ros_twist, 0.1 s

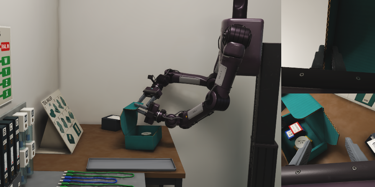R 559 -187 196, 46 64 -62, 81 -59 -1, 70. L 568 4 214, 95 -6 30, 30 -2 -95, 15. Base. Camera 204 1823 589, 18 -97 -16, -98 -19 3

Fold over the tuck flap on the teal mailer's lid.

right_twist: {linear: {x: -0.001, y: 0.005, z: 0.002}, angular: {x: 0.00, y: 0.00, z: 0.00}}
right_gripper: {position: 0.070}
left_twist: {linear: {x: -0.012, y: 0.006, z: 0.088}, angular: {x: 0.05, y: 1.00, z: 0.03}}
left_gripper: {position: 0.051}
cmd_vel: {linear: {x: 0.000, y: 0.000}, angular: {z: 0.00}}
